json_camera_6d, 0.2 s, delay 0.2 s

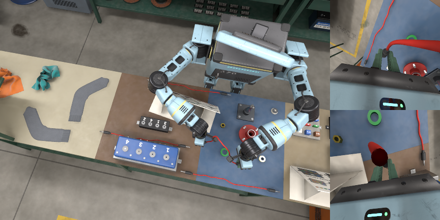R 215 184 1307, 22 47 85, -26 87 -42, 16. L 393 285 1198, 3 54 84, -4 -84 54, 16. Base. Camera 1410, -1 -36 -93
{"right": {"position": [0.215, 0.184, 1.307], "rotation": [0.942, 0.129, -0.310, -0.257, 0.871, -0.418], "gripper": 0.016}, "left": {"position": [0.393, 0.285, 1.198], "rotation": [-0.999, 0.054, 0.001, -0.044, -0.839, 0.542], "gripper": 0.016}, "base": [0.000, 0.000, 0.000]}

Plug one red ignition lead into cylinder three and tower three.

{"right": {"position": [0.215, 0.184, 1.307], "rotation": [0.942, 0.129, -0.310, -0.257, 0.871, -0.418], "gripper": 0.000}, "left": {"position": [0.393, 0.285, 1.198], "rotation": [-0.999, 0.054, 0.002, -0.044, -0.839, 0.542], "gripper": 0.000}, "base": [0.001, -0.062, 0.000]}
